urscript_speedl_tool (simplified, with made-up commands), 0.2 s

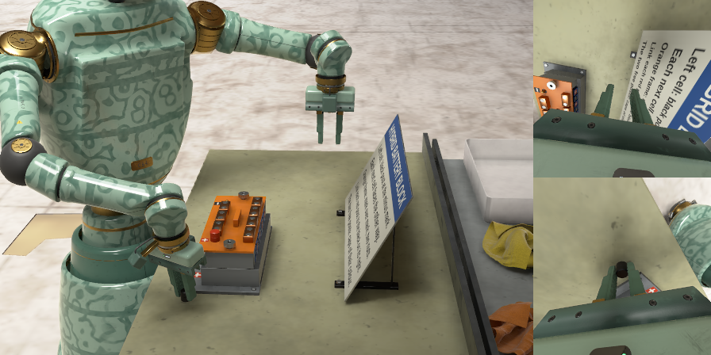R -178 842 1462, 12 98 16, -82 0 57, 19. L 135 658 1846, -1 100 0, 99 1 -12, 30. Base. Camera 875, -1 38 93, 100 2 0

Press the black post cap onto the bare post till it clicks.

right: speedl(in_tool([-0.081, 0.014, -0.188, -0.02, 0.00, -0.09]), a=5)
right: rq_move(254)
left: speedl(in_tool([0.000, 0.000, 0.000, 0.00, 0.00, 0.00]), a=5)
left: rq_move(186)
set_base([0.000, 0.000, 0.00])
